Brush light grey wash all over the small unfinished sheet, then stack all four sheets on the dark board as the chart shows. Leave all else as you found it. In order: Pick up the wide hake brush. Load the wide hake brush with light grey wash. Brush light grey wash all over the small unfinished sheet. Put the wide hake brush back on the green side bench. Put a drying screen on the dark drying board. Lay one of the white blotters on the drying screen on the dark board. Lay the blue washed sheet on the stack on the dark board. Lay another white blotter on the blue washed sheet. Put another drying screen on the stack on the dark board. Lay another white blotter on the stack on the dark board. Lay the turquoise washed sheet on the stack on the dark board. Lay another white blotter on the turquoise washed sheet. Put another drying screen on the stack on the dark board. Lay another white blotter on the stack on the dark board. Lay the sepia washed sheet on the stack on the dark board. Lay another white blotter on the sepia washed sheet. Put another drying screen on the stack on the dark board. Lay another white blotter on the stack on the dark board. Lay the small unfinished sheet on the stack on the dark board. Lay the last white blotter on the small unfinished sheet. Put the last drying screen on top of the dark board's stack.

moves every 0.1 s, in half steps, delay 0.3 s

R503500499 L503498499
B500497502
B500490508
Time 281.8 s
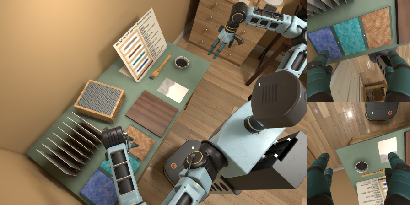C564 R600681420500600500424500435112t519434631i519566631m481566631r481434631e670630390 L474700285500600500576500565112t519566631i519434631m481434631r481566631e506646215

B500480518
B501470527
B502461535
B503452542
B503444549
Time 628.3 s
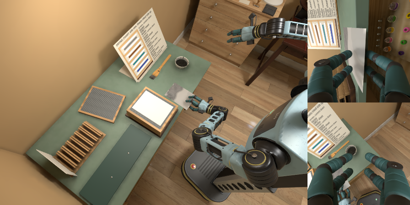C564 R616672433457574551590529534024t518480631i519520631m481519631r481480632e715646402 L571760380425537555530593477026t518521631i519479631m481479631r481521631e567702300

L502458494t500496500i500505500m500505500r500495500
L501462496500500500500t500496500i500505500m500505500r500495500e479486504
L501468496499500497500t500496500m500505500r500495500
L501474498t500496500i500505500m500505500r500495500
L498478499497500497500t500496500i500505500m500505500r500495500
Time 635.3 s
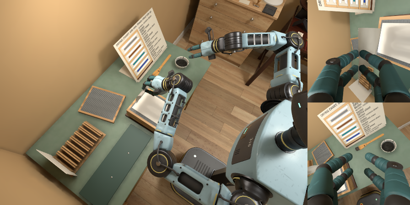C564 R559672405447574541581529552024t518480631i519520631m481519631r481480632e662646395 L501684360440571537559571462000t519509633i519493633m481493633r481508634e516666268

L488540523
hold
hold
L501502498502502501500
hold
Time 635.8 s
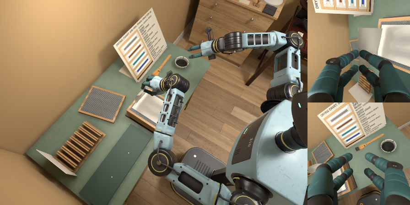C564 R559672405447574541581529552024t518480631i519520631m481519631r481480632e662646395 L499689364442571539559570460000t519509633i519493633m481493633r481508634e517668269

hold
L516522487
L533546477500502500500
L553564465
L565568457
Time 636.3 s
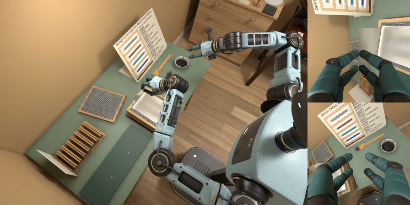C564 R559672405447574541581529552024t518480631i519520631m481519631r481480632e662646395 L500690364442571540558571460000t519509633i519493633m481493633r481508634e517668268

L571570451e500542472
L573572447500500500500
L570580450501500503500
L564584455504500506500
L556590458505500509500
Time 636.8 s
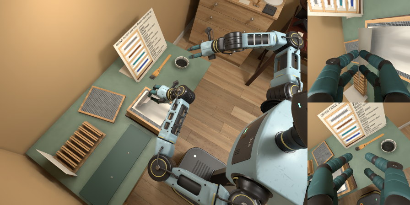C564 R559672405447574541580529552024t518480631i519520631m481519631r481480632e662646395 L511702356442570541558571460000t519509633i519493633m481493633r481508634e517677263

L549590464507500509500
L543588468507500509500e516540481
L535584473505500509500e517534485
L529576477506500507500e515530489
L523566481506500507500e515528491
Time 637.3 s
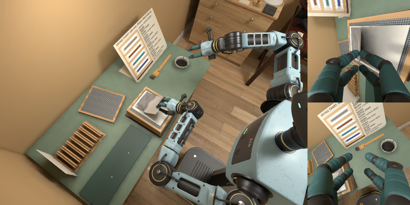C564 R559672405447574541580529552024t518480631i519520631m481519631r481480632e662646395 L521719349438566543554575462000t519509633i519493633m481493633r481508634e519686258

L516546487
L510526491
hold
hold
hold
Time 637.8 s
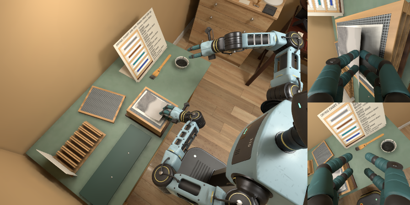C564 R559672405447574541581529552024t518480631i519520631m481519631r481480632e662646395 L525731346436562545551579465000t519509633i519493633m481493633r481508634e521691256

hold
hold
hold
hold
hold
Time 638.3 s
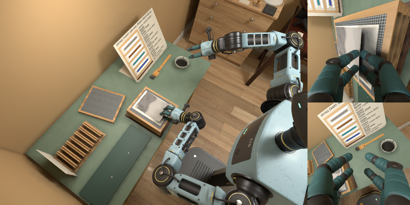C564 R559672405447574541581529552024t518480631i519520631m481519631r481480632e662646395 L526731346436562545551579465000t519509633i519493633m481493633r481508634e521691256

L505500493
L510500491
L510500491
L507498492
hold
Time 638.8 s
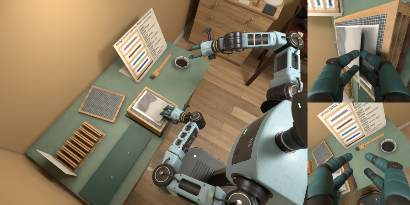C564 R559672405447574541581529552024t518480631i519520631m481519631r481480632e662646395 L526731346436562545551579465000t519509633i519493633m481493633r481508634e522691256

hold
hold
hold
hold
hold
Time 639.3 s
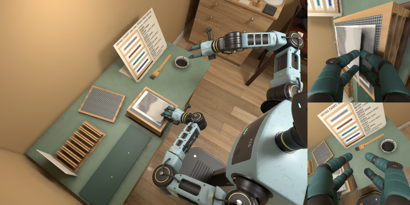C564 R559672405447574541581529552024t518480631i519520631m481519631r481480632e662646395 L527731345436562545551579465000t519509633i519493633m481493633r481508634e522691256

L498496499t500496498i500505497m500506497r500493497
L495492502499500497500t500503499i500497498m500497498r500502498
L492488503t500510499i500488498m500489498r500510498
L492486503497500497500t500512499i500486499m500487498r500513498
L499488497497500497500m500489499
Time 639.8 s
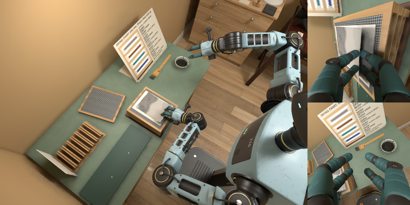C564 R559672405447574541581529552024t518480631i519520631m481519631r481480632e662646395 L527731345436562545551578465000t519509632i519493632m481492633r481508633e522691256

L508488490496500494500
L523490481496500494500t500502500
L534488475496500494500
L536470474
L534444475e495488507
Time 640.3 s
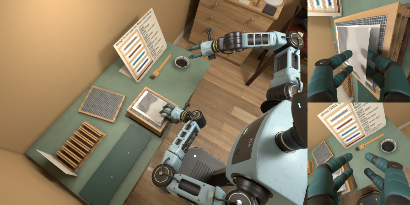C564 R559672405447574541581529552024t518480631i519520631m481519631r481480632e662646395 L527729345438565544553576463025t519521631i519479631m481479631r481521631e521690256

L528422479e490478513
L523412481e491474518
L516430487e494480515
hold
hold
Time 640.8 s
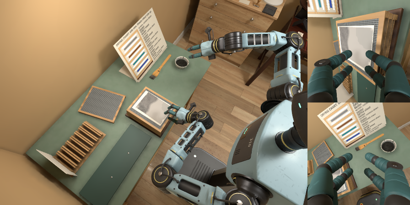C564 R559672405447574541581529552024t518480631i519520631m481519631r481480632e662646395 L533719341439566543554575462026t519521631i519479631m481479631r481521631e520688257

hold
hold
hold
L477506488488502508500t500495500i500505500m500505500r500495500
L454512479478506517500
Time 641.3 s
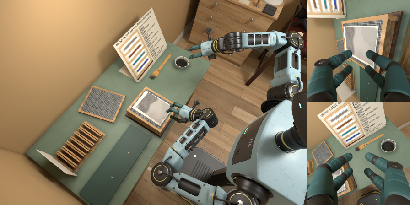C564 R559672405447574541581529552024t518480631i519520631m481519631r481480632e662646395 L534714340439567543555575462026t519521631i519479631m481479631r481521631e520687258

L430520470468508526500t500499500i500502500m500501500r500499500
L418522463465510529500t500498499i500504499m500503499r500497499
L408526454462510530500t500499500i500501500m500501500r500499500e469468466
L404526448462512530500i500503499m500503499r500497499e468464461
L398528442459512531500t500499500
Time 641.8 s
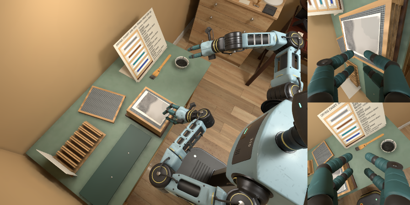C564 R559672405447574541580529552024t518480631i519520631m481519631r481480632e662646395 L526716337433565536545574450018t519517631i519483631m481482631r481517631e517684255

L395528438461512532500
L390528432461510532500i500499501m500500501r500501501
L387528428462510530500i500499501m500499501r500501501
L384528423462510530500e478468437
L382528418462510530500e481468436
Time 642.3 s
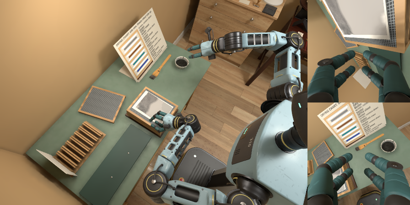C564 R559672405447574541580529552024t518480631i519520631m481519631r481480632e662646395 L506722327423558526525566429014t519516631i519485631m481485630r481515630e511678246

L382526413462510530500e485468436
L379524410460510529500e489472435
L380522408462510530500e493474437
L378522406461510532500e496478440
L379520404461512532500e498478441
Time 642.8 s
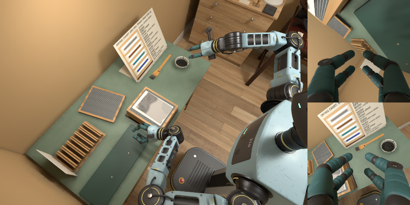C564 R559672405447574541580529552024t518480631i519520631m481519631r481480632e662646395 L483727312414547519508549413015t519516631i519484631m481484631r481516631e508673234

L380518402461512532500e500482446
L383516401462510530500e503486450
L383512399462510530500e504488458
L386508398462510530500e506488459
L386504398463510528500e506492464
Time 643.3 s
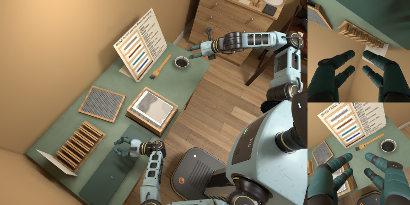C564 R559672405447574541580529552024t518480631i519520631m481519631r481480632e662646395 L460730294407532515493526404015t519516631i519484631m481484631r481516631e507669223

L387500396471508523500e507492462
L387496394479506515500e512498455
L389490390
L396486395494502504500
L424486420
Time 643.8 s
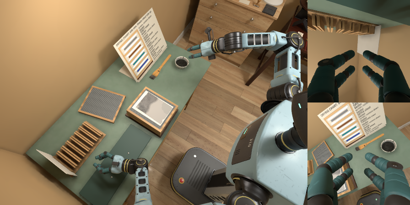C564 R559672405447574541580529552024t518480631i519520631m481519631r481480632e662646395 L437731275403519515485503401015t519516631i519484631m481484631r481516631e509667215

hold
hold
hold
hold
hold
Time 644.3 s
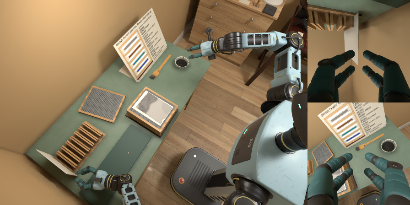C564 R559672404447574541581529552024t518480631i519520631m481519631r481480632e662646395 L423730261403518516484500401015t519516631i519484631m481484631r481516631e510666209

hold
hold
L502498501
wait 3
L474506505501500509500
L448512507502500516500
L431514515504500517500
L433512522503498514500
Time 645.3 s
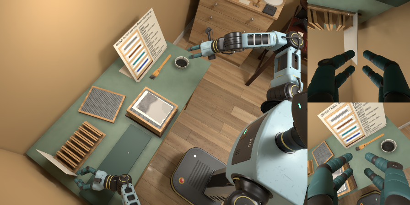C564 R559672405447574541581529552024t518480631i519520631m481519631r481480632e662646395 L423729261403518516484500401015t519516631i519484631m481484631r481516631e510667210

L439508527
L449504529
L465502523
L481500514500500500500
hold
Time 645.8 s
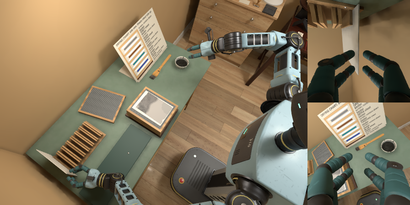C564 R559672405447574541581529552024t518480631i519520631m481519631r481480632e662646395 L411732265402509515485500401015t519516631i519484631m481484631r481516631e509675223

hold
hold
hold
Lt500496501i500506500m500505500r500495500
hold
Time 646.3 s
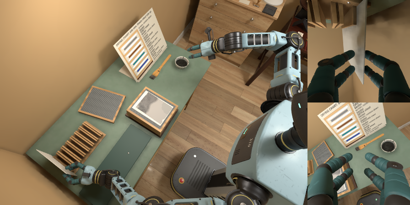C564 R559672405447574541581529552024t518480631i519520631m481519631r481480632e662646395 L407732267402509515485500401015t519516631i519484631m481484631r481516631e509676227

Lt500495500i500506500m500505500r500495500
Lt500494500i500506500m500505500r500495500
Lt500494500i500506500m500505500r500495500
Lt500499500m500502500r500495500
Lt500496498i500505498m500504498r500496498
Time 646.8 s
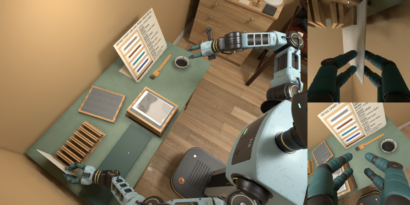C564 R559672405447574541581529552024t518480631i519520631m481519631r481480632e662646395 L407732267402509515485500401004t519511631i519490631m481489631r481511631e509676227

Lt500490495i500514493m500513494r500488494
Lt500484492i500522487m500521489r500480489
Lt500483491i500524485m500523487r500478487
Li500523486
Lm500521488
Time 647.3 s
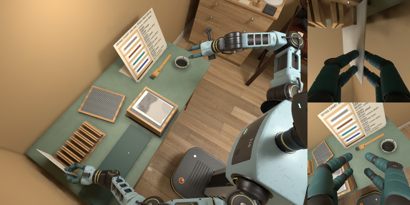C564 R559672405447574541581529552024t518480631i519520631m481519631r481480632e662646395 L407732267402509515485500401000t519509631i519494631m481492631r481507631e509676227

Li500522487
hold
L503496499500500500500
L507484494500506500500
L513470490500512500500
L521458485500516500500e492456445
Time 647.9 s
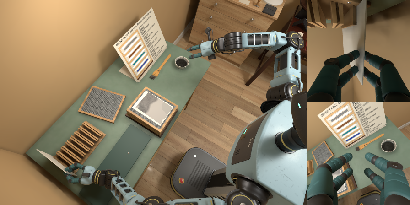C564 R559672405447574541581529552024t518480631i519520631m481519631r481480632e662646395 L407732267402509516484500401000t519508631i519495631m481493630r481507631e509676227

L526450483502518501500
L530444480502516501500
L532444480500514500500
L525456486500510500500
hold
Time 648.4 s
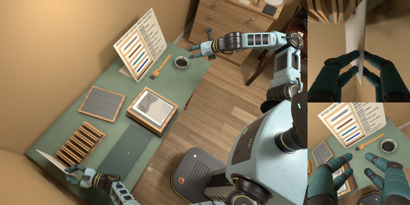C564 R559672405447574541581529552024t518480631i519520631m481519631r481480632e662646395 L410726265403509524475500403000t519508631i519495631m481493630r481506630e509669217

hold
hold
hold
Lt500486493i500523485r500481489
L505494504
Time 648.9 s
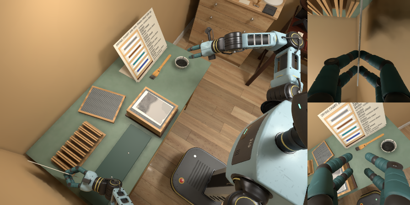C564 R559672405447574541581529552024t518480631i519520631m481519631r481480632e662646395 L413720264405509529471500404000t519507630i519494631m481493630r481505630e510665210

L519486533505500498500
L537474569512500492500
L554466595523500486500e493482512
L568464605532500479500e494478510
L577464604539500473500e494480509
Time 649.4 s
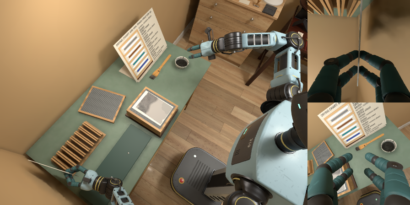C564 R559672404447574541581529552024t518480631i519520631m481519631r481480632e662646395 L415719267405510529471502404000t519507630i519494631m481493630r481505630e509664210

L585466599542500470500e494484509
L593468596542500470500e494486509
L599470592542500470500
L605474588542500470500t500487494i500524485m500522487
L611478584542500470500
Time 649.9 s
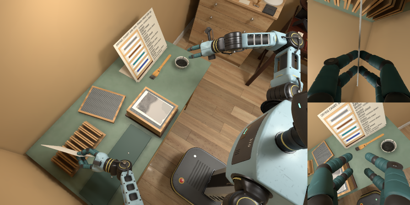C564 R559672405447574541581529552024t518480631i519520631m481519631r481480632e662646395 L429713287407518531475529408000t519506630i519494631m481493630r481505630e508661212

L615480579542500472500
L618482576542500472500e495506524
L620486572542500472500e494506526
L621488568541500473500e494510532
L623494565539498473500e494518536
